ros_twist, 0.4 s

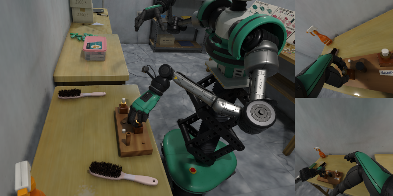R 426 -27 358, -1 78 -62, 100 6 6, 96, tips 15 -12 123, 21 106 124, 4 106 125, -13 107 122, -28 104 102. L 485 295 80, 0 0 -100, -83 -56 0, 17, tips 15 -32 124, 23 -62 125, 6 -64 125, -10 -40 63, -21 -39 57. Camera 574 903 614, -15 -81 -56, -99 11 10

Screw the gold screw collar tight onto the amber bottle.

right_twist: {linear: {x: 0.000, y: 0.000, z: 0.000}, angular: {x: 0.00, y: 0.00, z: 0.00}}
right_gripper: {position: 0.096}
right_thumb: {thumb_x: 0.000, thumb_y: 0.000, thumb_z: 0.000}
right_index: {index_x: 0.000, index_y: 0.000, index_z: 0.000}
right_middle: {middle_x: 0.000, middle_y: 0.000, middle_z: 0.000}
right_ring: {ring_x: 0.000, ring_y: 0.000, ring_z: 0.000}
right_little: {little_x: 0.000, little_y: 0.000, little_z: 0.000}
left_twist: {linear: {x: 0.001, y: 0.002, z: -0.002}, angular: {x: -0.01, y: 0.01, z: -1.49}}
left_gripper: {position: 0.001}
left_thumb: {thumb_x: -0.003, thumb_y: -0.010, thumb_z: -0.003}
left_index: {index_x: 0.000, index_y: 0.006, index_z: -0.001}
left_middle: {middle_x: 0.001, middle_y: 0.004, middle_z: 0.000}
left_ring: {ring_x: 0.000, ring_y: 0.000, ring_z: -0.011}
left_little: {little_x: 0.001, little_y: -0.002, little_z: -0.006}
